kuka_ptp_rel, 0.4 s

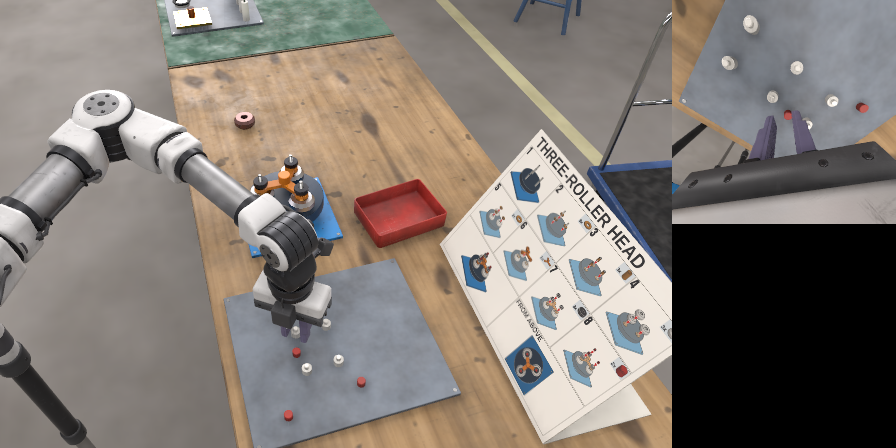R joints -76 95 94 118 88 84 68, 652 125 53, 0 1 -100, 93 -35 0, 23. Torso joints 632. Base. Camera 706 -386 842, 2 69 -72, 100 -2 1

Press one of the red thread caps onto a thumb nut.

PTP_REL {A1 0.94, A2 -0.29, A3 0.55, A4 0.52, A5 0.58, A6 -0.34, A7 -1.48}
